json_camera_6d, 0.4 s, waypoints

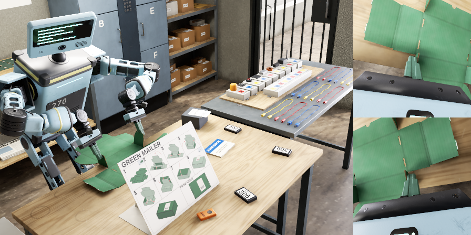R -364 186 1850, 46 88 13, -66 43 -62, 0. L -181 83 2040, 37 93 2, -65 27 -71, 0. Base. Camera 1021, -5 -90 -44
{"right": {"position": [-0.364, 0.186, 1.850], "rotation": [0.595, -0.201, -0.778, -0.658, 0.434, -0.616], "gripper": 0.000}, "left": {"position": [-0.181, 0.083, 2.040], "rotation": [0.668, -0.250, -0.701, -0.647, 0.271, -0.713], "gripper": 0.000}, "base": [0.000, 0.000, 0.000]}

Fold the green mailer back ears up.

{"right": {"position": [-0.332, 0.180, 1.886], "rotation": [0.537, -0.116, -0.835, -0.612, 0.628, -0.481], "gripper": 0.000}, "left": {"position": [-0.211, 0.111, 2.013], "rotation": [0.752, -0.246, -0.611, -0.624, 0.034, -0.781], "gripper": 0.000}, "base": [0.000, 0.000, 0.000]}
